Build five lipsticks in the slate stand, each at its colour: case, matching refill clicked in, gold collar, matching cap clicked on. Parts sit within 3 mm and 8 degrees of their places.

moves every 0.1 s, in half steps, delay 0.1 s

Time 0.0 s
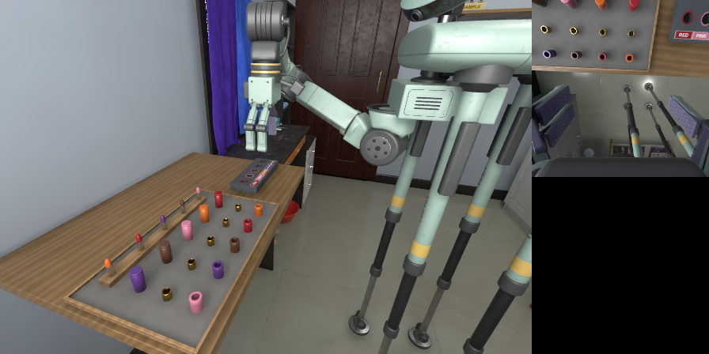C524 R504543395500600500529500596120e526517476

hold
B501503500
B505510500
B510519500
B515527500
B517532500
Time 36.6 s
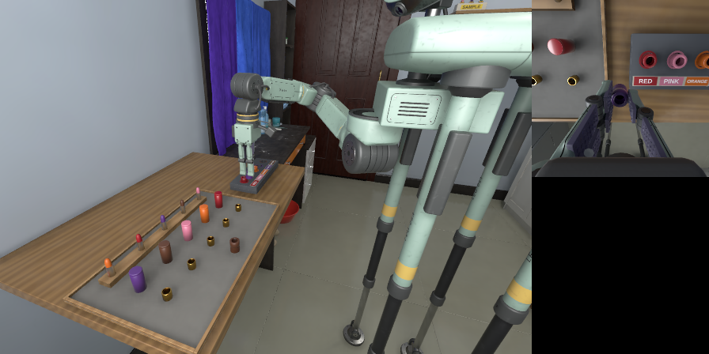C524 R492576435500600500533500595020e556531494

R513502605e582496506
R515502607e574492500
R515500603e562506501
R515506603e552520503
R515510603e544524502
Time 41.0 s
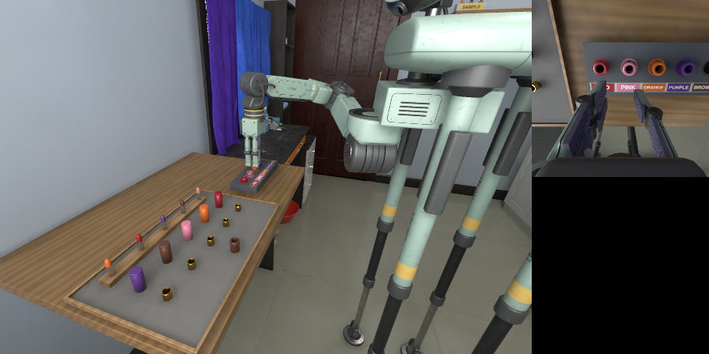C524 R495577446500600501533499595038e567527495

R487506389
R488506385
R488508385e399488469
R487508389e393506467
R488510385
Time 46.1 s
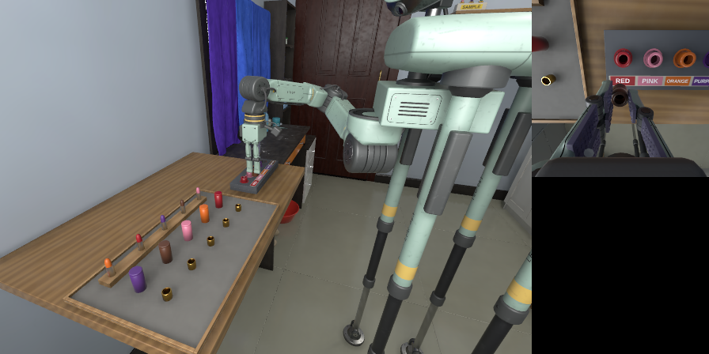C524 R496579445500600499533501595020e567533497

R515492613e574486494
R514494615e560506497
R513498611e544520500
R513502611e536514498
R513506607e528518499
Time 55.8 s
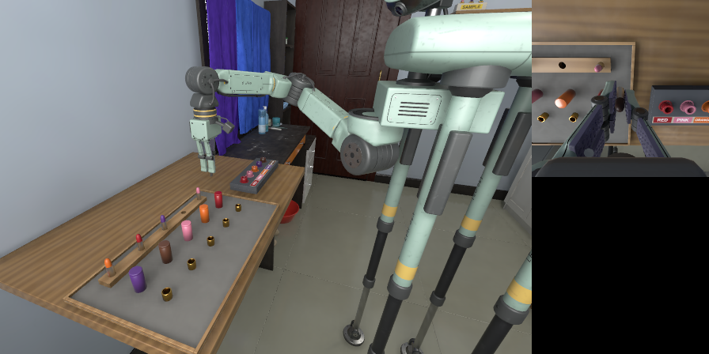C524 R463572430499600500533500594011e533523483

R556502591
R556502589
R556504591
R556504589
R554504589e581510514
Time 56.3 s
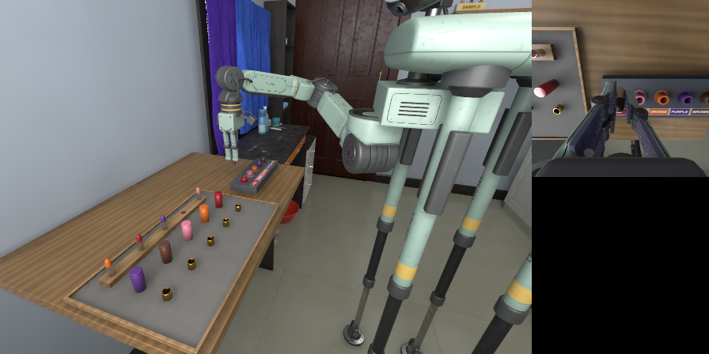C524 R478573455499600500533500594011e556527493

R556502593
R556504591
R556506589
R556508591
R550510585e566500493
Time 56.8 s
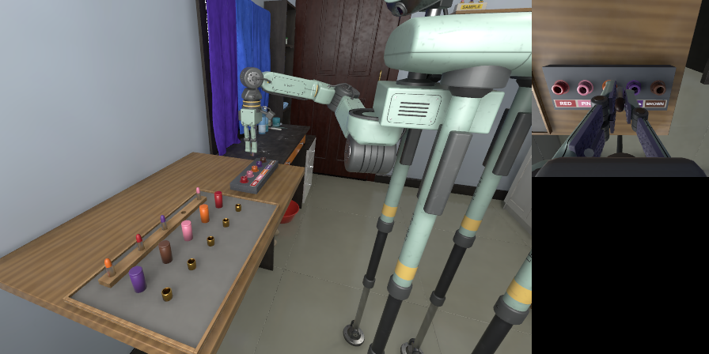C524 R493574480500600500533500595011e578532496

R543516572e557486489
R533518554e538494492
R519522531e522504497
R507522512
hold
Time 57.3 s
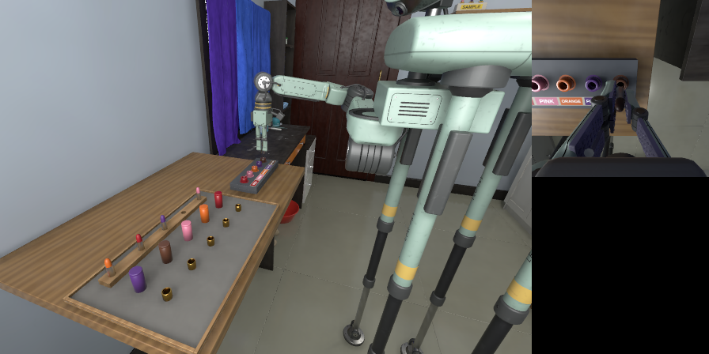C524 R502579494500600500533500594010e591533495

R500504498
hold
hold
R500506500500500502500
R500512500
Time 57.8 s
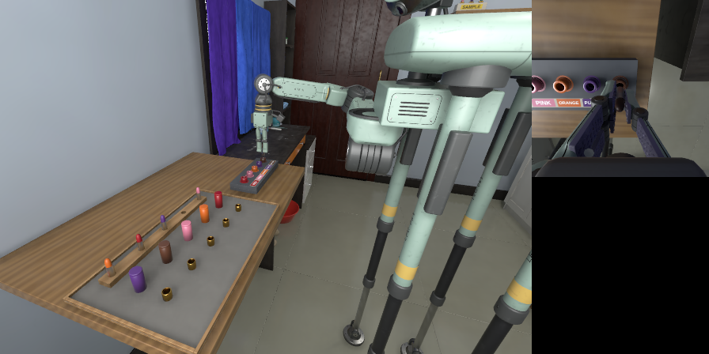C524 R502580494500600500533500594010e592533495

R500516500
R500516500
R500518500
R500520500
R500520500
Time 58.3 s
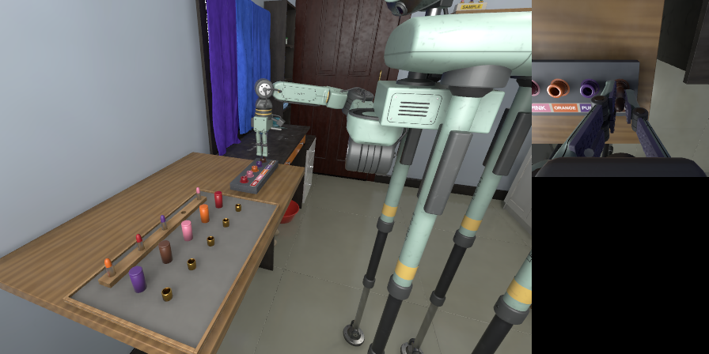C524 R502585494499600500533500594010e592536495

R500518500
R500516500
R500520500500500500500
R500520500
R500518500
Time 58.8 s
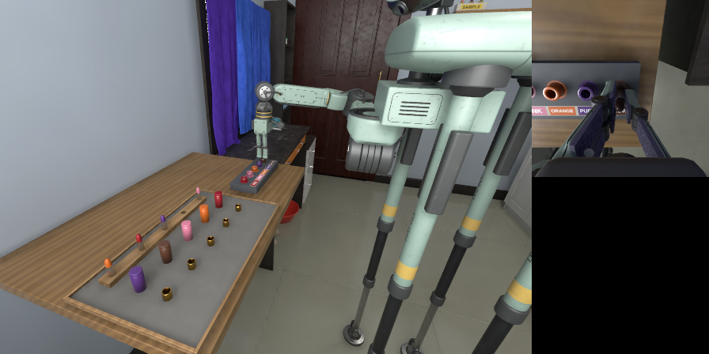C524 R502586494499600501533500594010e593537496

R500510500
R500502500
R500500500
hold
hold
R500500500500500500519
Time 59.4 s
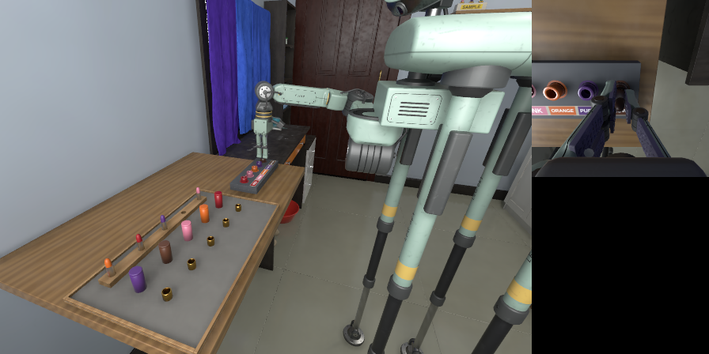C524 R502586494499600500533500594010e593537496

hold
hold
hold
hold
hold
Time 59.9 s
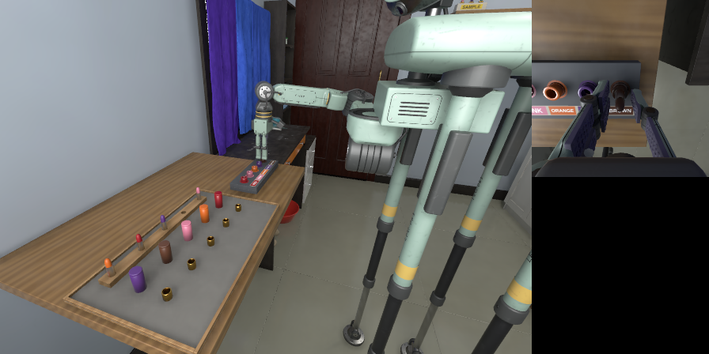C524 R502586494499600500533500594030e593537496

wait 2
R500484500
R500466500
R500440500
R498424496
R483430473
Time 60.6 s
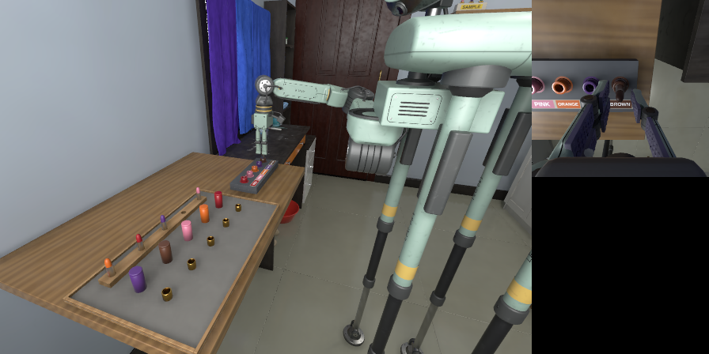C524 R502579494499600501533500594030e592533495

R467446444
R454472422
R450494411e442472497
R446504405
R445506403
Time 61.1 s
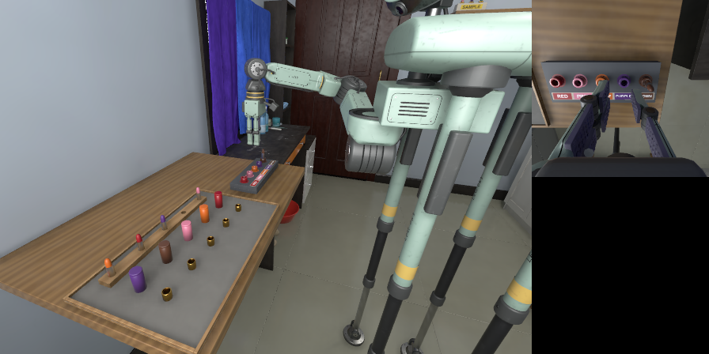C524 R492567476499600501533499594030e577523494

R446508405
R446508405
R445508403
R446508405
R446508405498500500500e405510481
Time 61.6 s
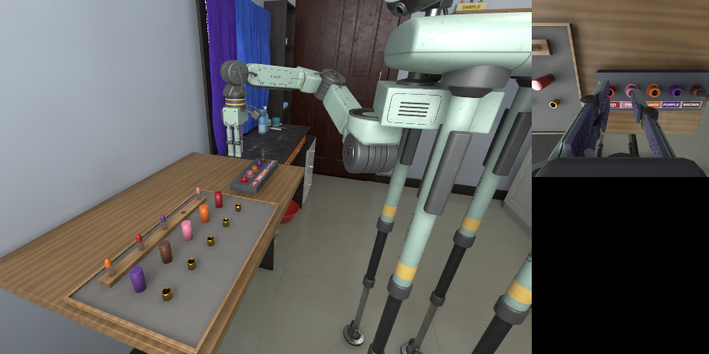C524 R477569450499600501533499594030e555519490

R446510407e403516477
R446512407
R446510405
R445510403
R444512405500500500500
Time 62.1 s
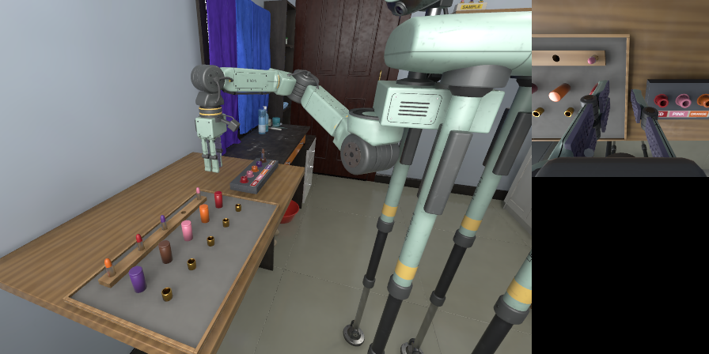C524 R464572426500600500533500594030e534520483

R444512405
R446510407
R446512407
R448514409
R450516413
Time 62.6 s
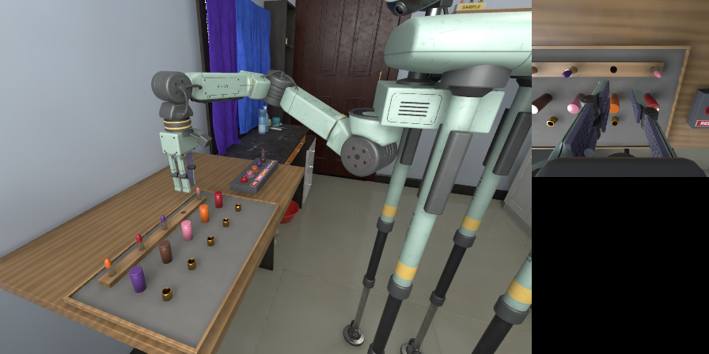C524 R449575400501600501533499594030e511520465

R458518426
R469520444
R479520469
R490514490
hold
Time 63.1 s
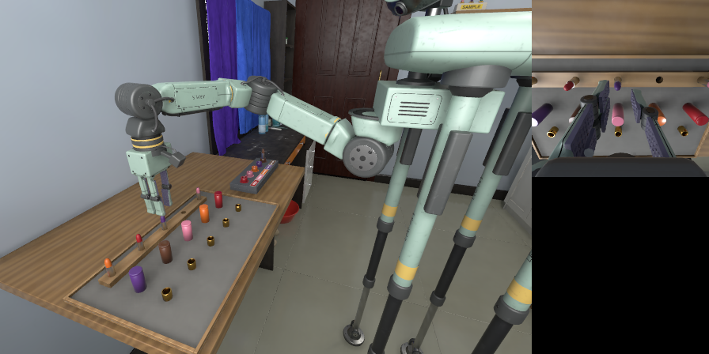C524 R440580383501600501533499594030e499524450

hold
hold
hold
R500512500
R500526500
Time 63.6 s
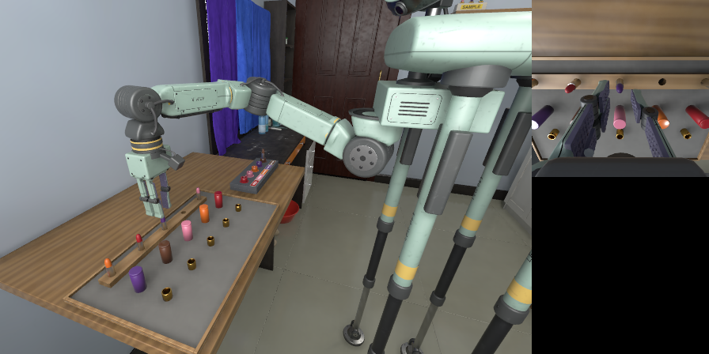C524 R439580382500600500533500594030e499524450

R500538500
R500542500
R500540500
R500532500
R500518500
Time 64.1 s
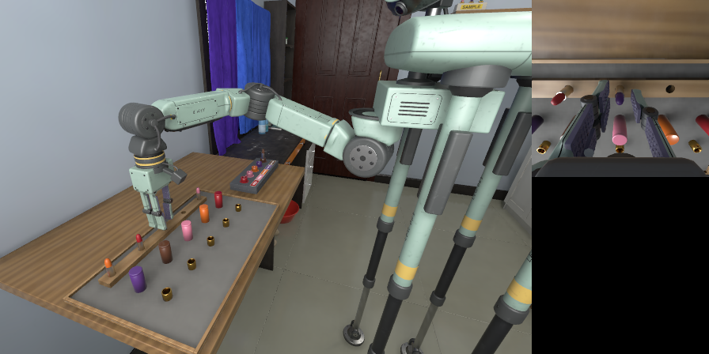C524 R439590382500600500533500594030e498529451

hold
hold
hold
R500500500500500500477
hold
hold
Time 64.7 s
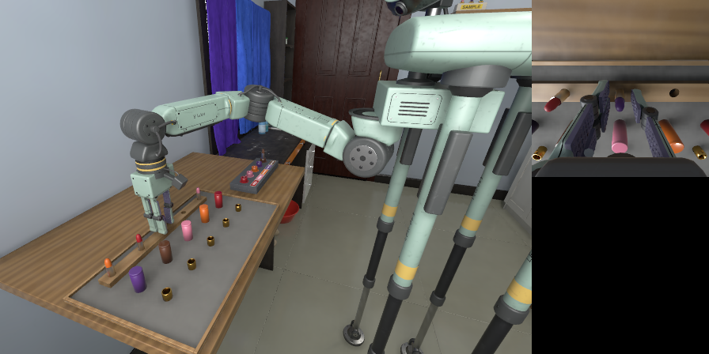C524 R439592382500600500533500594026e498530451

hold
hold
hold
hold
hold
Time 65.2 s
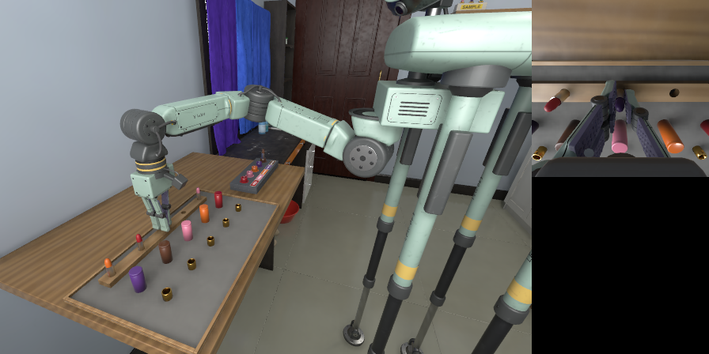C524 R439592382500600500533500594011e498530451

hold
hold
R500490500
R500476500e504482496
R500454502
R502428504
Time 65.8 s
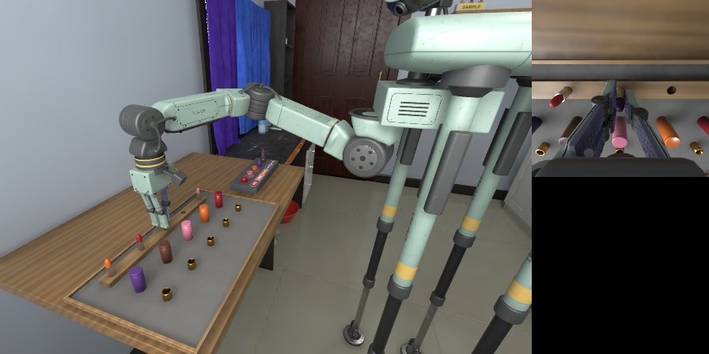C524 R439589382500600500533500594010e498528451

R515428525
R535452560
R550478587
R556488595e560518585
R557494595e562528583
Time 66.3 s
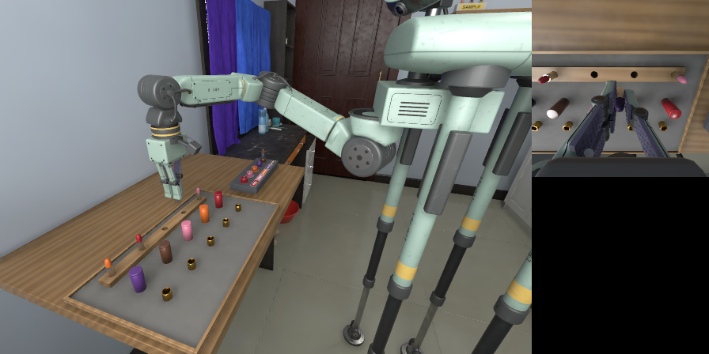C524 R447576396499600500533500594010e507521460

R556498595
R556496595
R557498595
R557500597
R557500595e590506550
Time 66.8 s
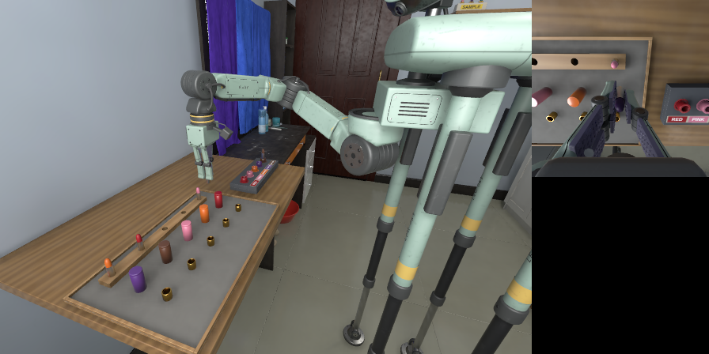C524 R463575422499600500533500594010e527525481

R557498597500500498500e598496543
R556498595e594500535
R557500597e595510533
R557502595
R556502595
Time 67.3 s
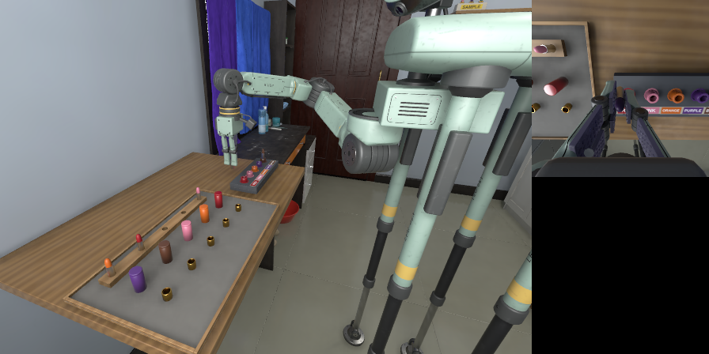C524 R478574449500600500533500595010e553527493

R556502593
R556502595
R556506595
R552510585e574506498
R543514572e562500495
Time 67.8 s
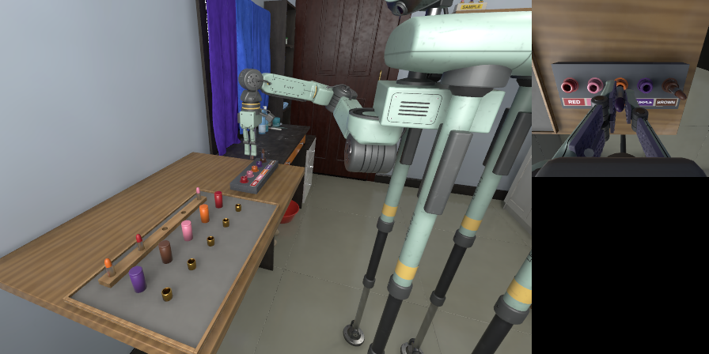C524 R494576476500600500533500594010e581533497

R528518547e538502496
R513522523
R504518506
R500508500
hold
